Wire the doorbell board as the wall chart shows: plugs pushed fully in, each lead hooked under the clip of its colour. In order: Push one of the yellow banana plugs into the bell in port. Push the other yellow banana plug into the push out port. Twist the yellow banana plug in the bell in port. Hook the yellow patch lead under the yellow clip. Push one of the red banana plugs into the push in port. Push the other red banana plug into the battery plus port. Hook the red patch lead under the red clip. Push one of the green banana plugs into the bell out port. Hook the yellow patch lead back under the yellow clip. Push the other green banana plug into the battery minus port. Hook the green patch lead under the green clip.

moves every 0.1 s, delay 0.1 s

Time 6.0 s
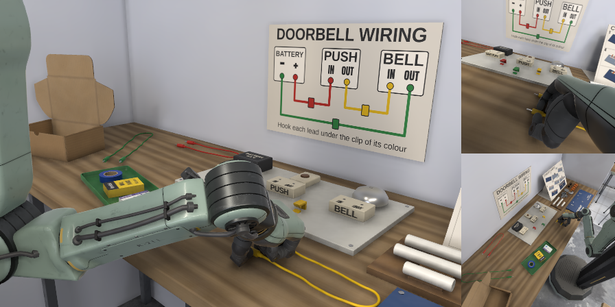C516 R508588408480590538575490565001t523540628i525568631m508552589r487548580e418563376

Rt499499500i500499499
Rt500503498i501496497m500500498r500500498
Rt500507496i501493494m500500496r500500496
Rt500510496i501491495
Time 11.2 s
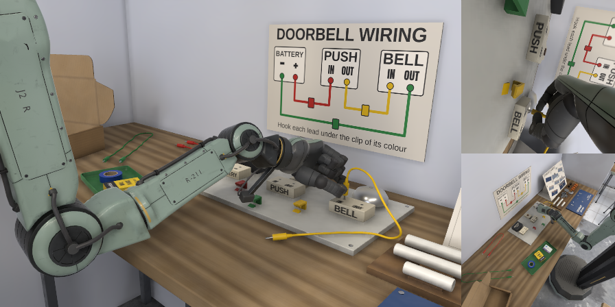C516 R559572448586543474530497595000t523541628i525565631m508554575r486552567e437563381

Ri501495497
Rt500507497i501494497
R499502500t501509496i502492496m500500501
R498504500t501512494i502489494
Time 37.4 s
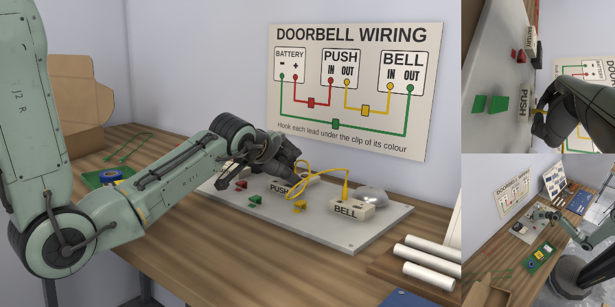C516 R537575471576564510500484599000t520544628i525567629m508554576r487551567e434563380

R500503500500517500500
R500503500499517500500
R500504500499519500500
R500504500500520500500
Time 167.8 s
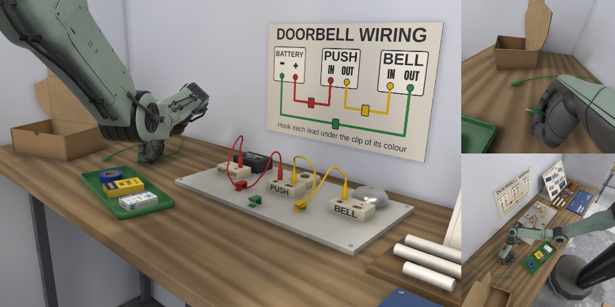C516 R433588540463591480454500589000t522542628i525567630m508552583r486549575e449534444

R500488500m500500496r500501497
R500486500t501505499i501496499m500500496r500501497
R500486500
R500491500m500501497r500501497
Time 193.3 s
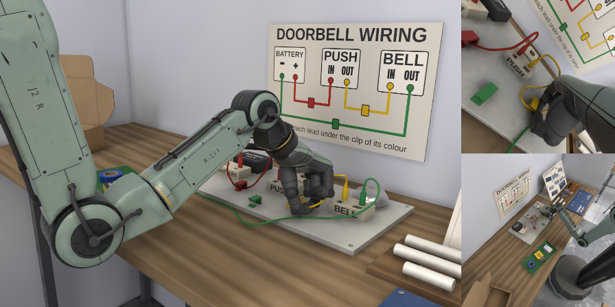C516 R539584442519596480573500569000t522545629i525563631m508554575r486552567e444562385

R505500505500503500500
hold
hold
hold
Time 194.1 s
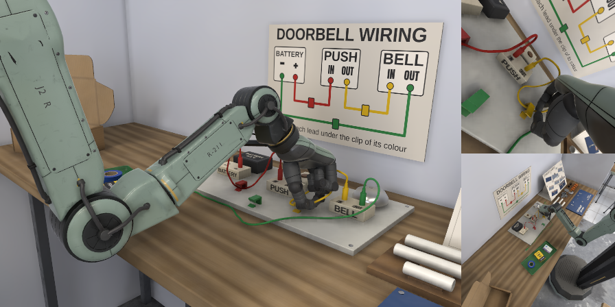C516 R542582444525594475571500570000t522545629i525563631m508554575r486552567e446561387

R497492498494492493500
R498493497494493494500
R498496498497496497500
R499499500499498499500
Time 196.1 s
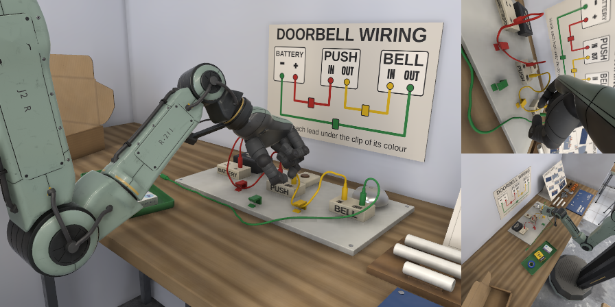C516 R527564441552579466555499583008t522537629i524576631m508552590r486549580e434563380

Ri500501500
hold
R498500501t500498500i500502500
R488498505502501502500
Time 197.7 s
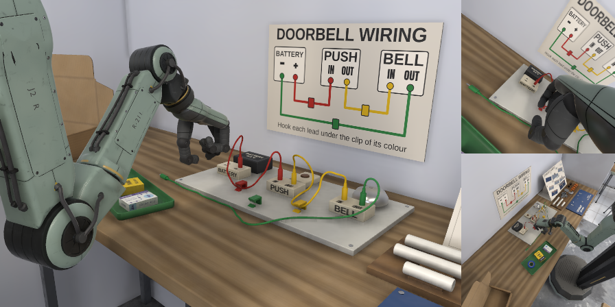C516 R478566474496599510576497565011t522535629i524578631m508552590r486549580e432563383

R469513534512505513500
R473514531510504510500
R477515528508503507500
R483515522
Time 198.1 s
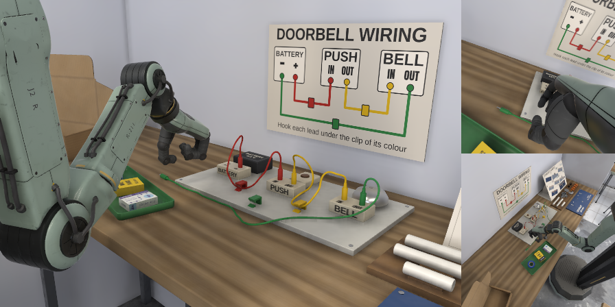C516 R466571488482595525580500560011t522535629i524578631m508552590r486549580e431563382

R488514515
R494509508501500501500
R498503503
hold
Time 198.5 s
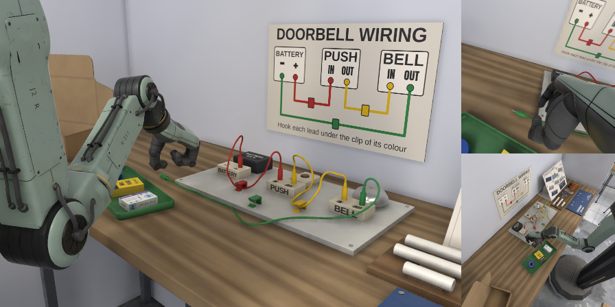C516 R460577495479593529581500559011t522535629i524578631m508552590r486549580e431563383

hold
R497506506499499500500t500501500i500498500
R493512513498499500500t500502499i500497499m500500499r500500499
R492514516498499500500t500501500i500499500m499500500r500499500
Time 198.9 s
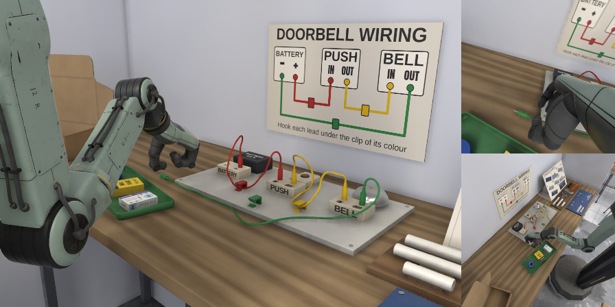C516 R459579497478594528580501560010t522536629i524577631m508552590r486549580e431563383

R492514514498498500500
R493514511
R494515507
R497513503m501500500r500501500
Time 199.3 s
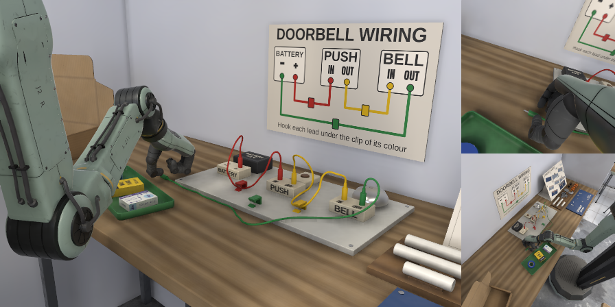C516 R456585503478594525579503561009t522536628i524576631m507552590r486548580e431563387

R499511500
hold
R500504499
hold
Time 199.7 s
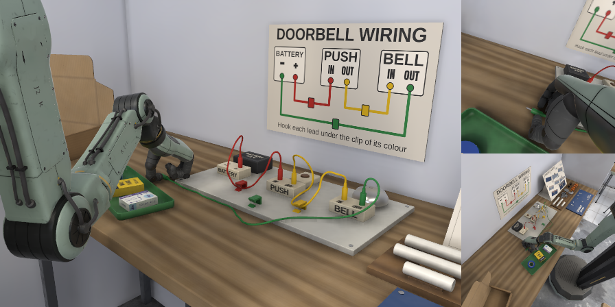C516 R455588503479594525579501561009t522536629i524576631m508552590r486548579e431563387

hold
R500502499
R500501500t500501500i500498500
R500501500t500504500i500495500
hold
Ri501495500
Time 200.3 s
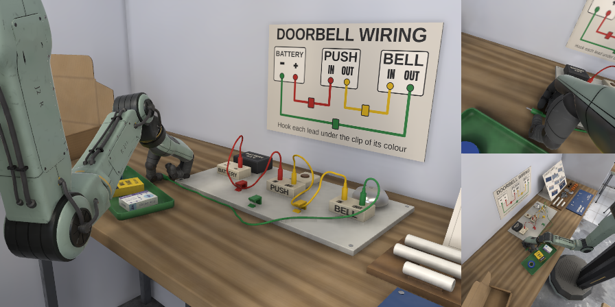C516 R455588503479594525579502561005t522538629i524573631m508552590r486549580e431563387

Rt500502500i501495500
Ri501495500
Rt500503500i500495500
Rt500500501i500498500
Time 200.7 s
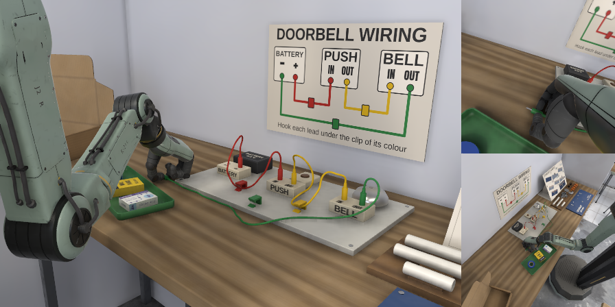C516 R455588503478594525579502561000t522541629i525568631m508552590r486549580e431563387

Rt500503498i500497498m500500499r500500499
Rm500500497r500500497
R500501499t501505498i501496498m500500496r500500496
R500498499m500500496
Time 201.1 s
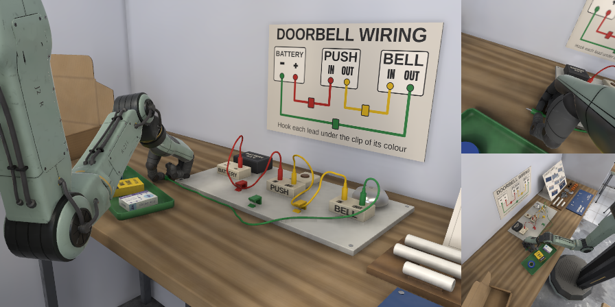C516 R455588503478594525579502561000t522542628i525567630m508553588r486549578e431563387

R500495499i501495498m500500497r500501497
R500491500t500505498m500500497r500501497
R500489500m500500496r500500497
R500487500r500501497
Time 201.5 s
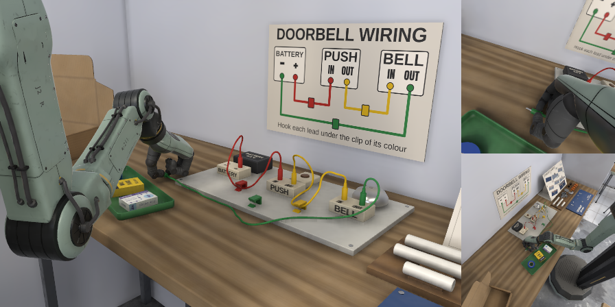C516 R455585503478594525579502561000t522542629i525566631m508553583r486550573e431563388

R500486501m500500496r500501497
R500490501m500500496r500501497
hold
Rm500501497r500501497
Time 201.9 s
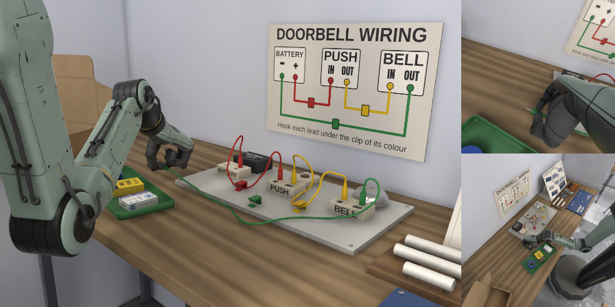C516 R455581503478594525579502561000t522542629i525566631m508553578r486550570e432562389

hold
R501498499
R505488498498499499500
R510475496497499497500
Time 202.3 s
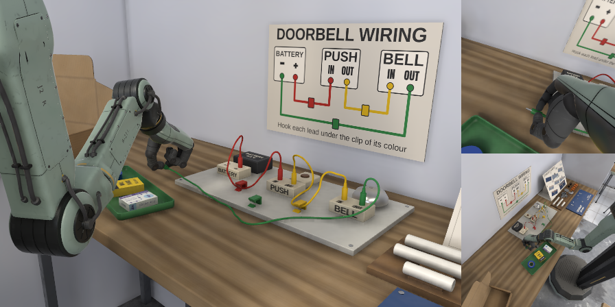C516 R456578502478595524579502561000t522542629i525566631m508554576r486551568e432562390

R516465495496498495500t501505498i501494497
R520459494495497494500
R523459495494497493500t501506497i501493496
R525463497491497491500t501507497i501492496
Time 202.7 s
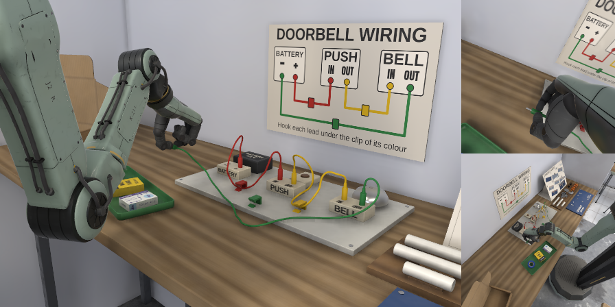C516 R463564500485597519577500564000t522542629i525566631m508554576r486551568e434561398

R522472500486497487500t501509496i502491495
R518481503481497482500
R516489506479498479500t501511495i502490494
R517494507479498479500
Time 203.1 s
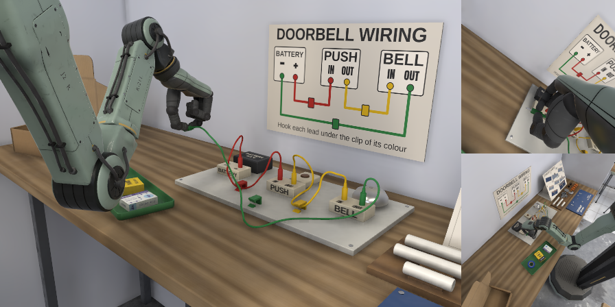C516 R475553499510599492574498567000t522542629i525566631m508554576r486551568e437554417

R518498508479497479500
R519502509479497479500
R520506510479497478500
R520510511480497477500
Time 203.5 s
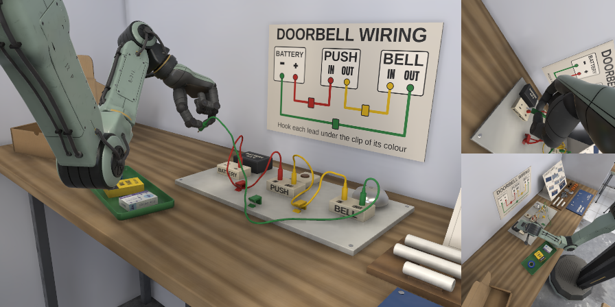C516 R483553502536587467571497570000t522542629i525566631m508554576r486551568e435550425

R519515512481498477500
R518519512481498478500
R516521511481497479500
R514522509483497480500
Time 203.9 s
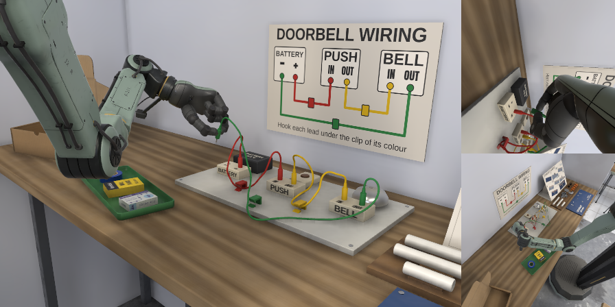C516 R493558506561557446568496573000t522542629i525566631m508554576r486551568e433547430

R513521505488498486500
R513521500495498494500
R509515499499498498500
R504506499t501510495
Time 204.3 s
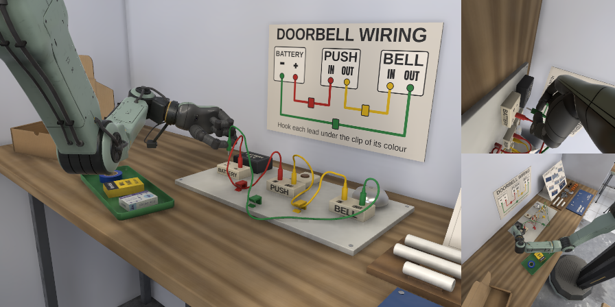C516 R499566507570538440566496575000t522542629i525566631m508554576r486551568e433546432

Rt501509496i502491495
Rt500505497i501494496m500501499r500501499
Rt500504498i501495497
R500505499
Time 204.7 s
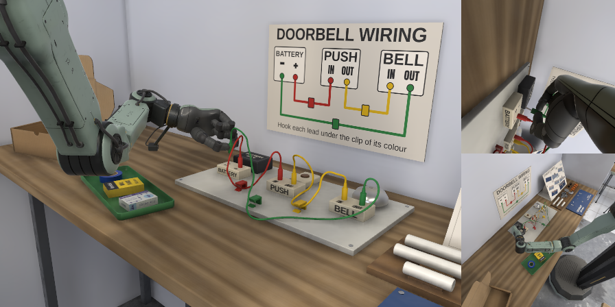C516 R499567507571538441565496575000t522542629i525566631m508554576r486552567e433546431

R500510498
R500510499
R500507500
R500506500
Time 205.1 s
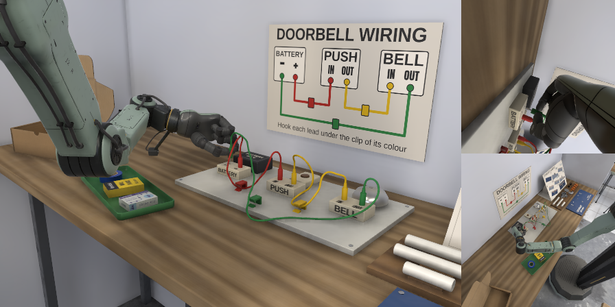C516 R499571506571538440565496575000t522542628i525566631m508555575r486552567e433546431

R500505500
R500504500
hold
Rt501505498i501494497
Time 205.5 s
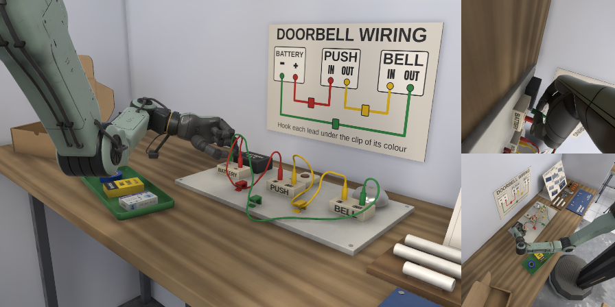C516 R499572506571538441565496575000t522542628i525566631m508555575r486552567e433546431

Rt502507497i502493496
Rt502508497i502492495r500499501
R499503501t502512495i502488493m500499501
R497506503t502514493i502486491
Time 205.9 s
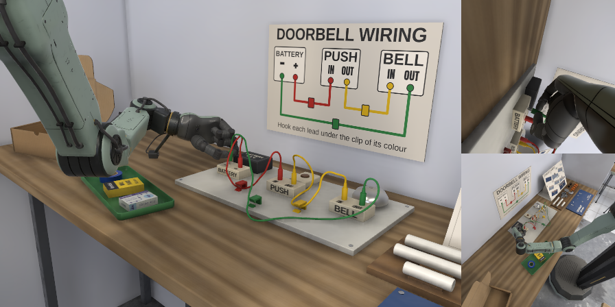C516 R499572507571538441565496575000t521542628i525566631m508554575r486552567e433546431

R497507503
R499507502i503485491
Rt503514493i501485490
hold
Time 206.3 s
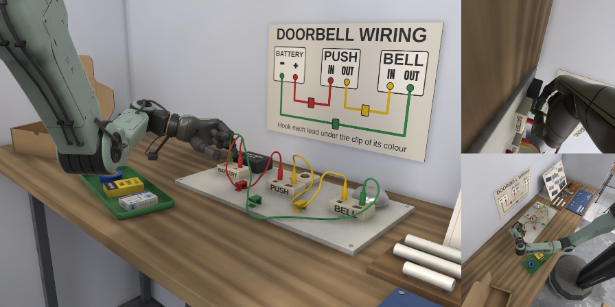C516 R499573507571538441566495575000t520543628i527566632m508554576r486551568e433546432

hold
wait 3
R500502500t504509496i501490494
R500500500t501502499i500497499
R501499498505500502500t500499500i500501500
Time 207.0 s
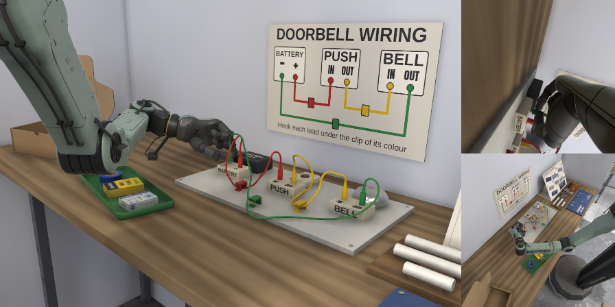C516 R499573507571538441565495576000t520543628i526566632m508554576r486551568e433546432

R502499496511499503500
R503498495513498503500t500499500i500502500
R503497495512498503500t500499500
R502498497507498502500t500496500i500504500
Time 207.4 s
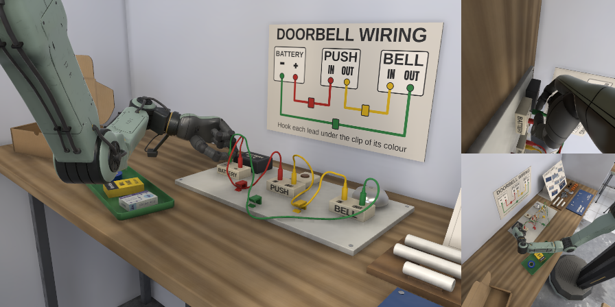C516 R499573507570548448564488576000t520542628i526568632m508554576r486551568e433549426

Rt501492500i499509499m500499505r500498504
Ri498509498m500498508r500497507
Rt502503500i498497499m499499513r500497511
Rt502504500i499495500
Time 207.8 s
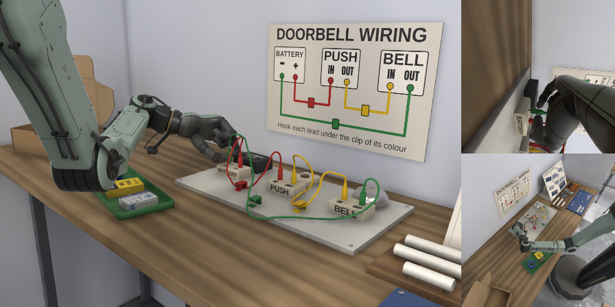C516 R499573506570552452563485576011t521534628i525577630m508552582r486549573e433551423

Rt501504500i500496500r500500505
Rt500503500i500496500
Rt500502500i500495500
hold
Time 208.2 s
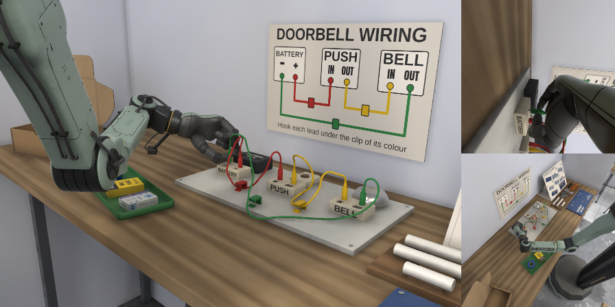C516 R499573506570552452563485576003t522539628i524571631m508552590r486548579e433551423

Ri500500499
Rt501507497i502492496m500500498r500500499
Rt502516492i503485491m500500496r500500496
Rt503522488i504479487
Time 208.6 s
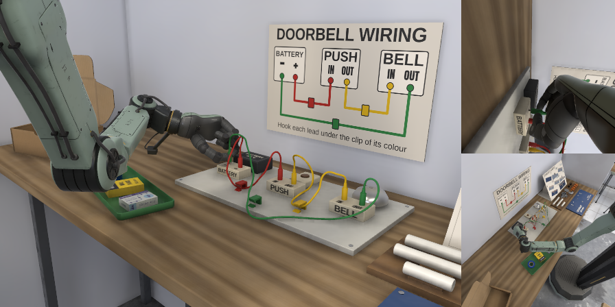C516 R499573506570552452563485576000t522542628i525567630m508552589r486548579e433551423

Rm500500496r500500496
R500504499t503521488m501500496r500500497
R500507499i503481488r500500497
R500510498m500500496r500501497
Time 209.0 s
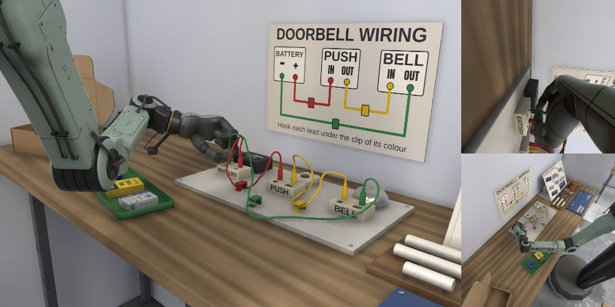C516 R499573506570552452563484576000t522543628i526566630m508552584r486548575e433551423

R500512498m500500496r500501497
R500513498
R500514497t505520489m500500496r500501497
R500511497
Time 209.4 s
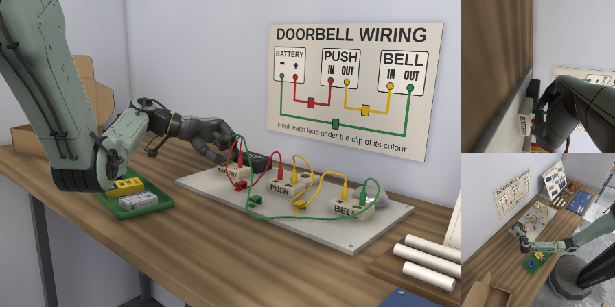C516 R499576506570553452563484576000t520543627i525566629m508552579r486549571e433551423

hold
Rm500502499r500501498
hold
R501508497
R501503498
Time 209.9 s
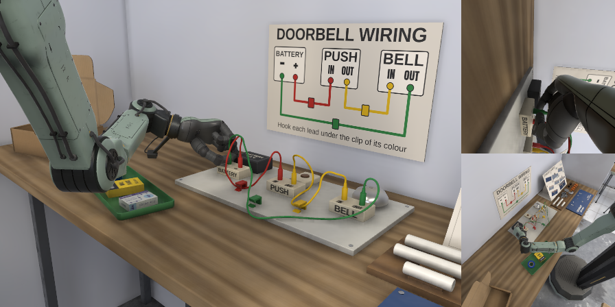C516 R499576506570553453563483576000t519544627i525567629m508554576r486551567e433551423

R501498499t505515493i503485492r500501500
R501497499t501505498i501494498r500501500
Rt499500499i501500500r500499500
Rt499500499i500501500r500499500
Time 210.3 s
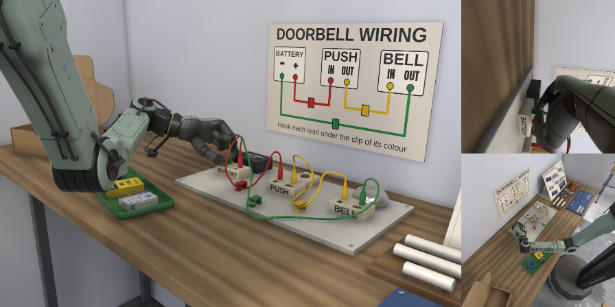C516 R499575506570553452563485576000t520542628i525567630m508554576r486552567e433551423

Rt499500499
Rt499500499i499500499
Rt499498499i500502499
Rt500493500i499508499m500499504r500499504
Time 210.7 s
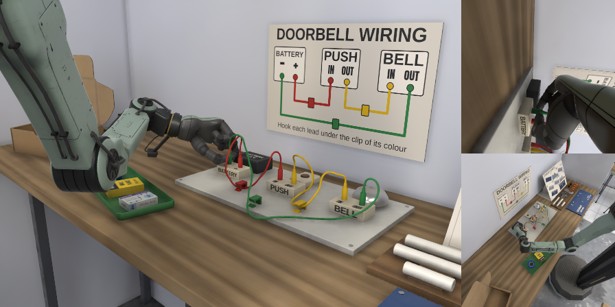C516 R499575506570552452563485576002t519541627i524569630m508554576r486551567e433551423

Rt502490503i499511500m500499507r500499506
Rt503494502i499508501m500500507r500497508
R499499501t502499501i499502501m500500507r500499507
R497492503t502502500m500499506r500499506
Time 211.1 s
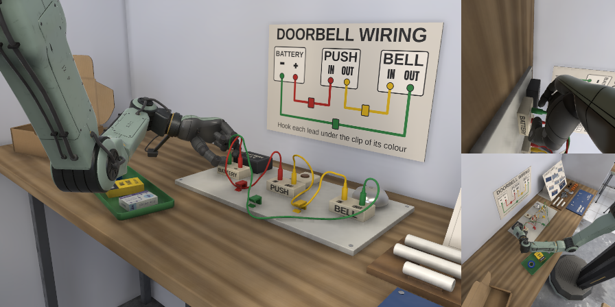C516 R500575506570552452563485576014t521533629i523579630m508553583r486548574e433551423

R493484506i500499500m500499505
R485478513r500500502
R478476516500500501500t500501500i500499500m500500502r500500501
R477482505499500505500t500501499i500498499m500500501
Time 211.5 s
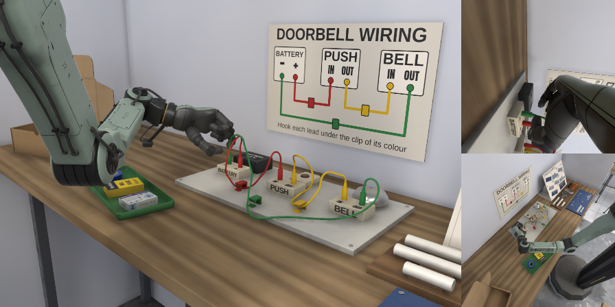C516 R495567510570553452563485576011t522535629i523578630m508552589r486548579e432549426

R478489489497500509500i500499500
R478491475497500512500
R478490467499501514500
R481492460502502512500
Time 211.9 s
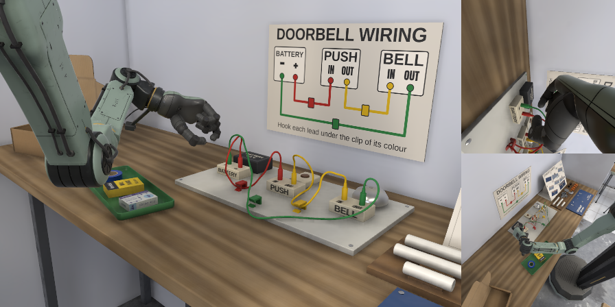C516 R484562504562561451564496577010t522536628i523577630m508552589r486548579e430550426

R486494455504503509500
R493496451506503508500
R500497450506504508500
R508499450507507508500
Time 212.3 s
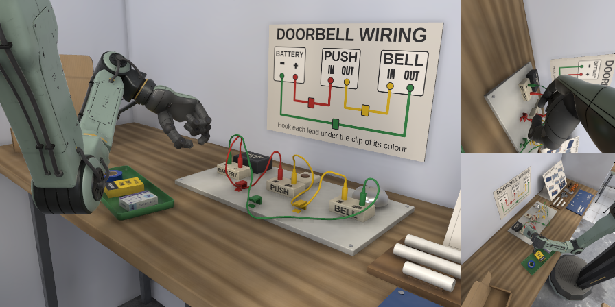C516 R478560484552573455566499575010t522536628i523577630m508552589r486548579e429556412

R514502451508509507500
R519505454509511506500
R524507456510512506500
R528509458510512505500
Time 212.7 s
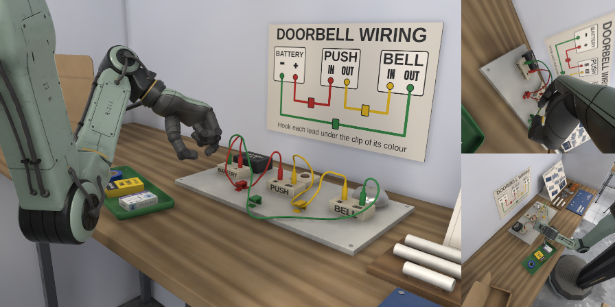C516 R484562464537584460576497565010t522536628i523577630m508552589r486548579e432561396

R530511460511513504500
R532515467512514503500
R532520474512514501500
R527523482511512500500
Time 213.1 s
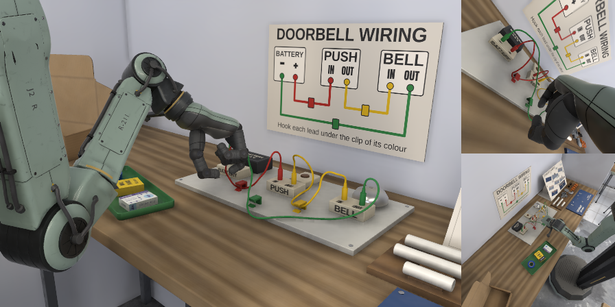C516 R497568448524592470587492548010t522536628i523577630m508552589r486548579e432563382

R521524489508508499500
R515522495505505499500
R510518498503503499500
R505510500502501499500
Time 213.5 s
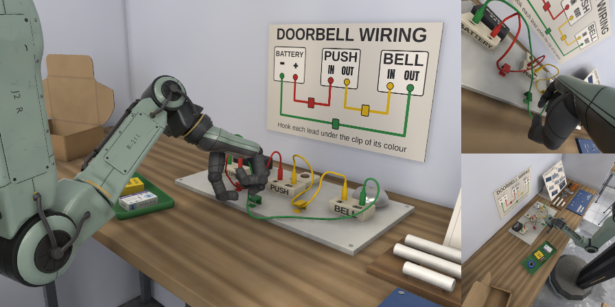C516 R506579444521595478593488536010t522536628i523577630m508552589r486548579e429563374

R502503500
hold
hold
R501502502503506499500
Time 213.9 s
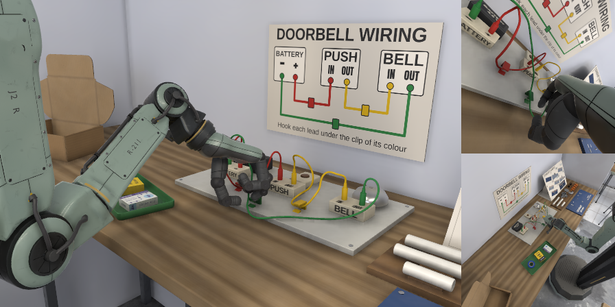C516 R507580444522595479592487536010t522536628i523577630m508552589r486548579e428563373

R502505503506513498500
R502506503507515498500
R501506502507514498500i500499500
R501507502505511498500
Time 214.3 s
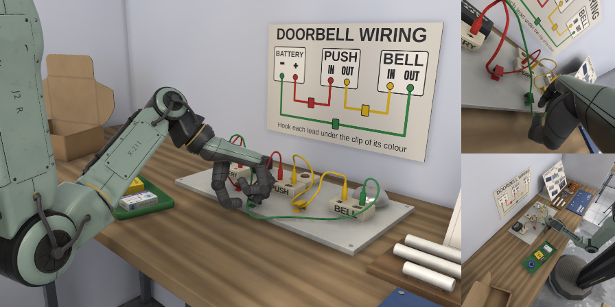C516 R507582445520597485597482515010t522536628i523577630m508552589r486548579e429563375

R501507502503507499500t500503499i500497499m500500498r500501498
R501507502502504499500t500500501i500500501m499500500r500500501
R500506502502503499500t500502500i500498499m500500499r501500500
R500504501t500499501i500501500m500500501r500500501
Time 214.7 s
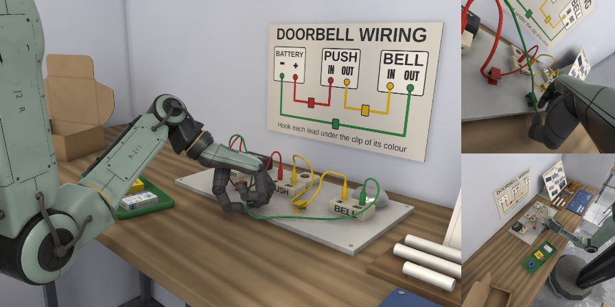C516 R508585446521597486598480506008t522537628i524575631m508552589r486548579e429563375

R500501501501501500500t500500501
R500500500
Rt500501500i500499501
Rt500505500i500496501
Ri500495500
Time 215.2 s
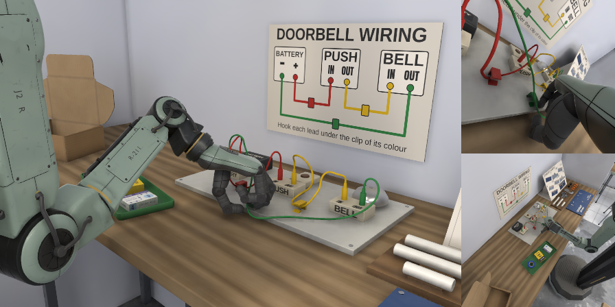C516 R508585446521597487598480504008t522537629i524576631m508552589r486549580e429563375

Ri501495500
Rt500502500i501495500
Rt500502500i501495500
Rt500503500i500495500
